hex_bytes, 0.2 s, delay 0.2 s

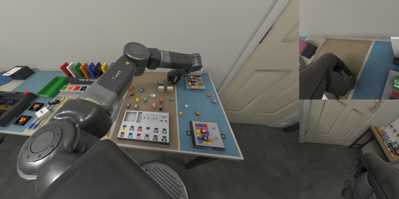R 552 377 -106, 0 100 0, 75 0 66, 10, tips 18 29 107, 18 65 108, 7 43 74, -10 40 66, -21 39 59. L 138 484 542, 0 100 0, 73 0 -69, 3, tips 15 -34 124, 15 -61 125, 7 -44 68, -10 -41 60, -21 -40 55. Base. Head 37 46. Camera 499, -5 77 63, 100 7 0

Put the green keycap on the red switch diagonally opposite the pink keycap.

800800800800800800E368008008008008008008008008008008008008008008008057FD7DC8037FF80FFFF8008008008008008008017FF7ED8008008007FB7F27F7800800800800800
